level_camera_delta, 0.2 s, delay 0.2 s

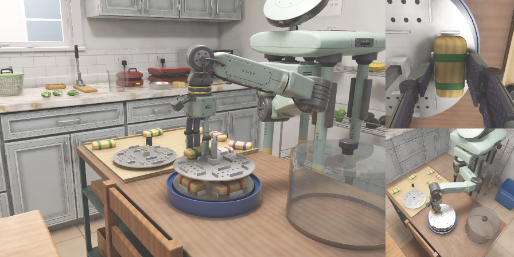R 19 298 924, 0 100 0, -54 0 84, 48. Base. Camera 417, 0 26 97, 100 0 0

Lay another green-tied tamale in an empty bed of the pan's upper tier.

R500484501500501500500
